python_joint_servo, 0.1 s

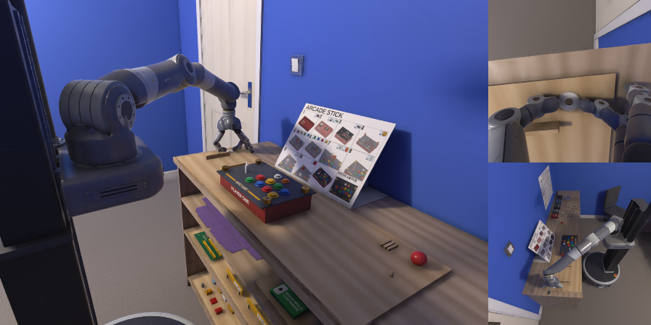R joints -48 78 -24 37 2 80 21, 646 490 13, 1 0 -100, 98 -19 1, 29, tips 0 -28 158, 30 104 172, 0 24 160, -30 104 172. Torso joints 749. Base. Camera -5 -688 477, 49 79 -36, 85 -53 1
arm.servo_j([-0.830, 1.360, -0.419, 0.642, 0.032, 1.405, 0.364])
arm.gripper.move(0.029)
arm.move_thumb(0.000, -0.028, 0.158)
arm.move_index(0.030, 0.104, 0.172)
arm.move_middle(0.000, 0.024, 0.160)
arm.move_ring(-0.030, 0.104, 0.172)
torso.move(0.749)
base.move(0.000, 0.000, 0.000)

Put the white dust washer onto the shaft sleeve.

arm.servo_j([-0.836, 1.311, -0.413, 0.711, 0.035, 1.395, 0.348])
arm.gripper.move(0.014)
arm.move_thumb(0.000, -0.025, 0.156)
arm.move_index(0.030, 0.101, 0.174)
arm.move_middle(0.000, 0.019, 0.158)
arm.move_ring(-0.030, 0.101, 0.173)
